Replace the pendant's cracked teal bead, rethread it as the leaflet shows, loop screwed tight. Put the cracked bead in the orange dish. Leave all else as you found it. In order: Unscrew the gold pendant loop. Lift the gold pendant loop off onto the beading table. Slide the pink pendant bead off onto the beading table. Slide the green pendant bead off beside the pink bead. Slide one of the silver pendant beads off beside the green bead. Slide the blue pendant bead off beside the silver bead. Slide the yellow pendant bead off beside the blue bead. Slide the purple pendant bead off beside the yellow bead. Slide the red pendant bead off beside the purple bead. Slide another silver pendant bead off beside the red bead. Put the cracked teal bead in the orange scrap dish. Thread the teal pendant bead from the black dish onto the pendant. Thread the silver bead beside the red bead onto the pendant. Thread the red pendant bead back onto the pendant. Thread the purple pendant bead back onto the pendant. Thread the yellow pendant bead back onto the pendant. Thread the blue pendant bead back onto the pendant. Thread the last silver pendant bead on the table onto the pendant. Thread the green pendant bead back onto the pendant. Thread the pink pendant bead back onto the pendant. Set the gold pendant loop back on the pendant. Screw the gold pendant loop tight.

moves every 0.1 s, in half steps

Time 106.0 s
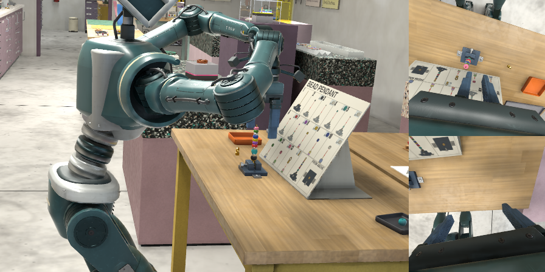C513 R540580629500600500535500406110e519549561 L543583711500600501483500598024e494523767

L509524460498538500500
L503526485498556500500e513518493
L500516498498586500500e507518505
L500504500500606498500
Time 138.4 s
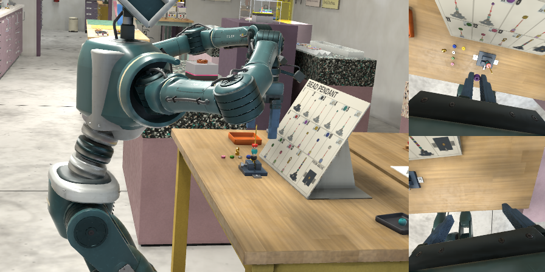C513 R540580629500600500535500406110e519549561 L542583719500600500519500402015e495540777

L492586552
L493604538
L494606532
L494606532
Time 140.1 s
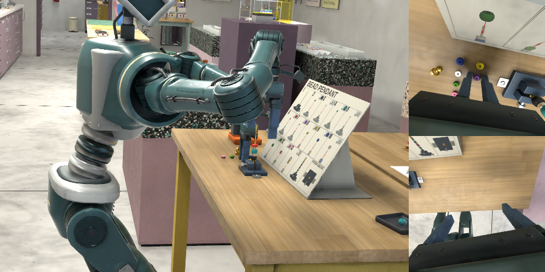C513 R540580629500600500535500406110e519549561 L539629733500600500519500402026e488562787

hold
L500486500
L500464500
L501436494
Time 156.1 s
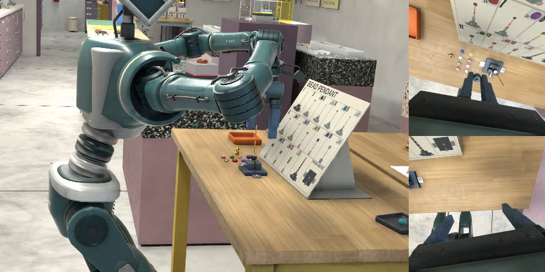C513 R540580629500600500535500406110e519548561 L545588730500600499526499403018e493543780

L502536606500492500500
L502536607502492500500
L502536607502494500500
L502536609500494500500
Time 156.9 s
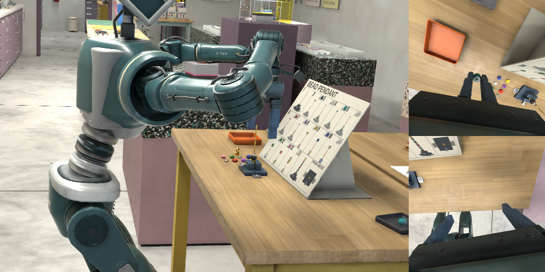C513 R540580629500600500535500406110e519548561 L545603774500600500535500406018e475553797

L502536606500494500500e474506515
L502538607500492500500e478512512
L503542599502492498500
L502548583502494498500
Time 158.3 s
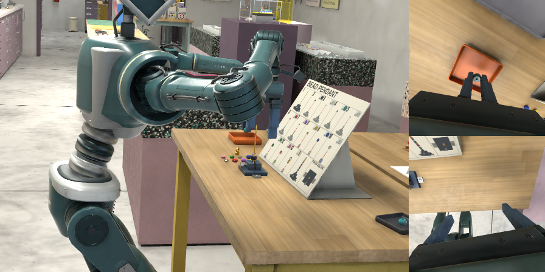C513 R540580629500600500535500406110e519548561 L545620801500600500542499409018e470560800

L500536500
L502532500
L500522500
L500512500
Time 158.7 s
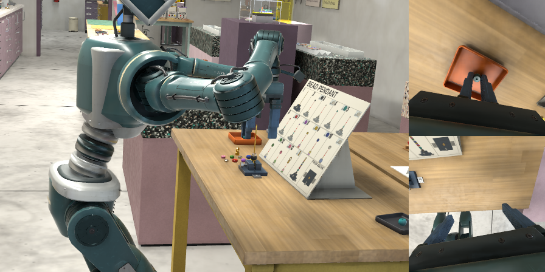C513 R540580629500600500535500406110e519548561 L545626801500600499542500409018e471562800

L500504500
hold
hold
L500500500500500500511
hold
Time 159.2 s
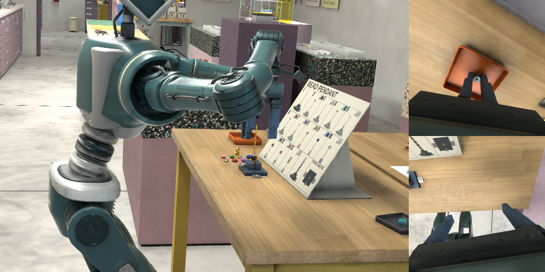C513 R540580629500600500535500406110e519548561 L545627801500600500542500409019e471563800

hold
hold
L500496500
L500480500
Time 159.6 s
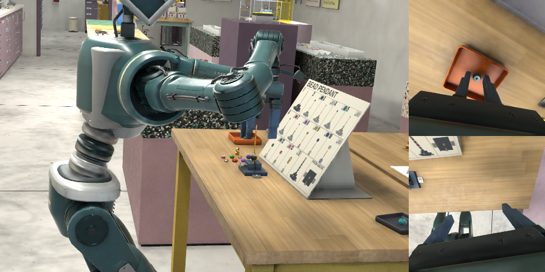C513 R540580629500600500535500406110e519548561 L545626801500600500542500409029e471562800

L498460498
L488436492
L477422484
L461418475
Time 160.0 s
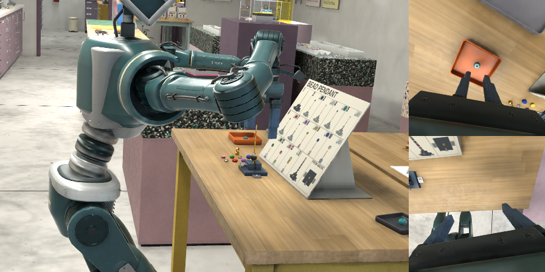C513 R540580629500600500535500406110e519548561 L542613798501600500542500409029e468558801

L447424465
L438430461500500502500
L435430459
L435428459
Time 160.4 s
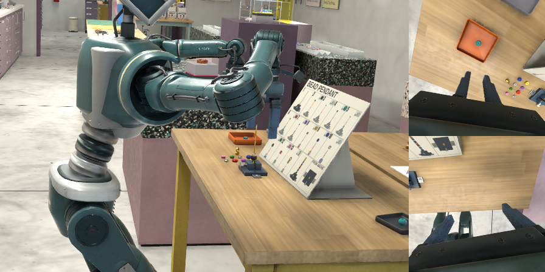C513 R540580629500600500535500406110e519548561 L529598790501600500542500409029e458553805

L437430459e455474511
L440432461e463476507
L444438464e470476504
L456452472
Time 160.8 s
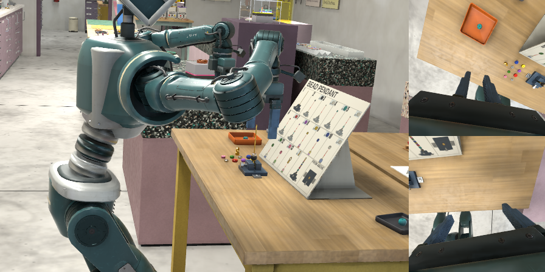C513 R540580629500600500535500406110e519548561 L518584782501600500542500409029e450548807

L470468479
L484484489
hold
L500500500
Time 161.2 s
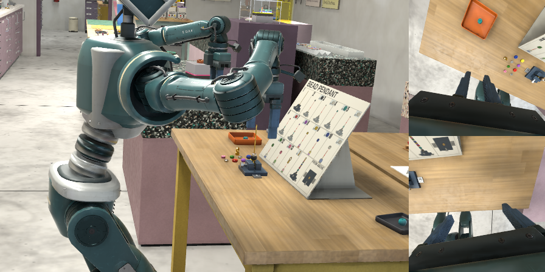C513 R540580629500600500535500406110e519548561 L515581781500600500542500409029e448546807

hold
hold
hold
B500498498
B500494492
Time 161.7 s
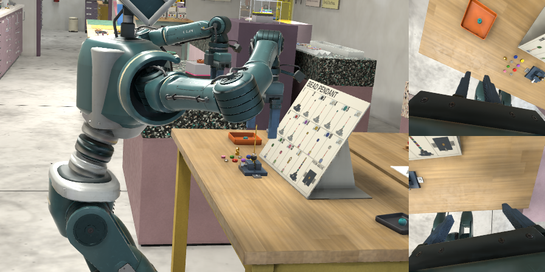C513 R540580629500600500535500406110e519548560 L515581780500600500542500409029e448546807

B502487484
B503480475
B504473468
B504469462
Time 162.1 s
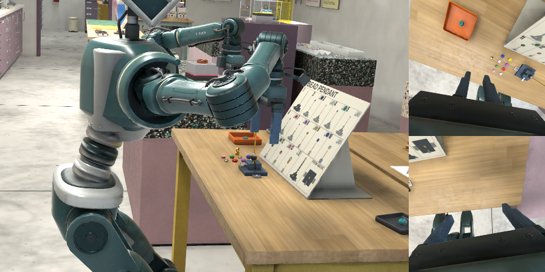C513 R540580614500600500528500404110e515548549 L527581766500600500535500406029e460546799

B504466459
B504465457
B504465457
B504466458
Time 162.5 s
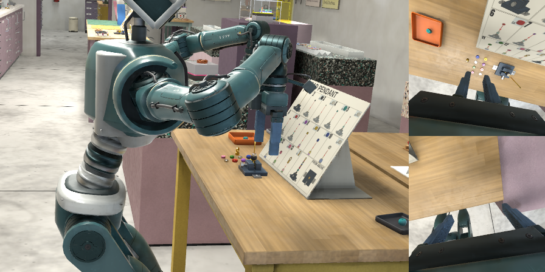C513 R538580589500600500515500401110e505548528 L545581742500600500523500403029e482546783

B504470463
B503475469
B503481476
B502487484
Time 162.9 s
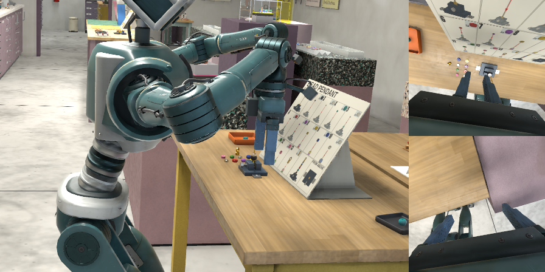C513 R535580572500600500507500400110e496548513 L555581724500600500515500401029e497546769

hold
B500499498
B500500499
B500498497
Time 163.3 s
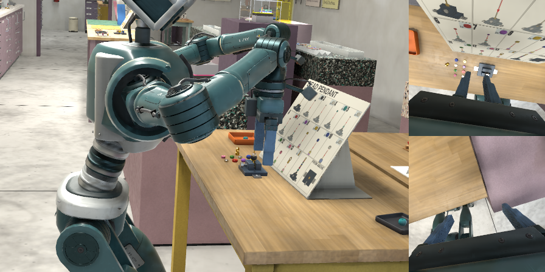C513 R535580571500600500506500400110e495548511 L556581722500600500514500401029e499546767

B501496496
B501495495
B501495494
B501494493
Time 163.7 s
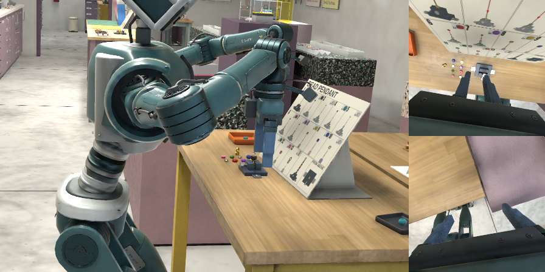C513 R534580567500600500505500400110e494548509 L557581719500600500512500401029e502546765

B501493491
B501492490
B501492490
B501492490
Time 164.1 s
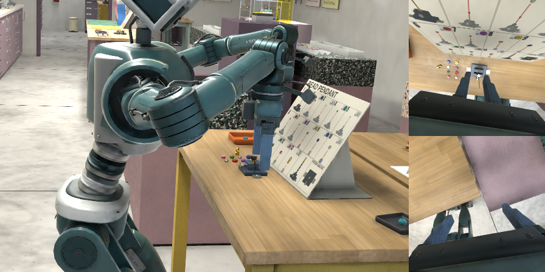C513 R533580562500600500502500400110e491548504 L560581712500600500509500400029e506546760

B501491489
B502490488
B502490487
B502489487
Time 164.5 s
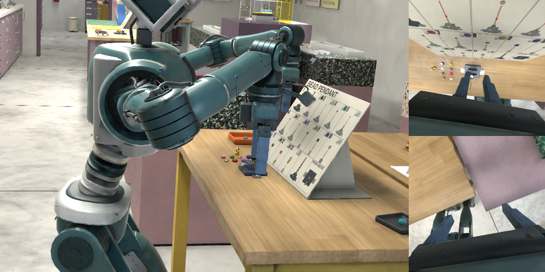C513 R531580555500600500498500400110e487548499 L564581705500600500506500400029e511546755

B501489487
B501489487
B502489486
B502489486
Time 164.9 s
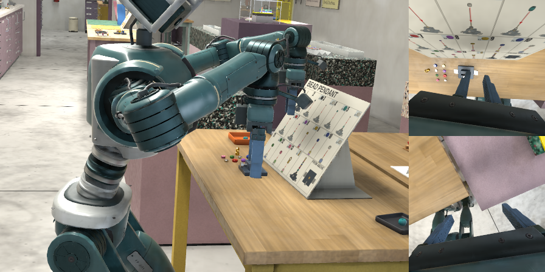C513 R528580548500600500494500400110e482548494 L567581696500600500502500400029e516546748

B502489486
B501489486
B501489487
B502490488
